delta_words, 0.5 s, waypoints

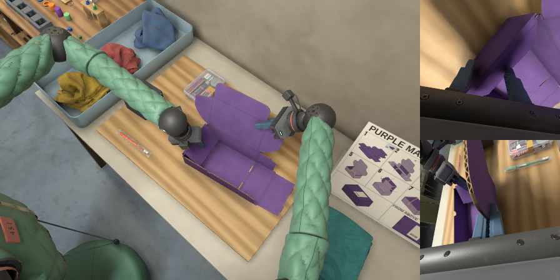R 152 894 546, -72 63 30, 53 22 82, 2. L -71 1032 541, 27 96 10, 96 -26 -7, 53. Base. Camera 1108, -1 88 48, 100 1 0

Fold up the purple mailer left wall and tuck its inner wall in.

R left 1 down 5 near 1 tipaway 0 close 2 L right 12 down 13 away 22 tipaway 13 cw 26 tipleft 6 close 30 B500500500
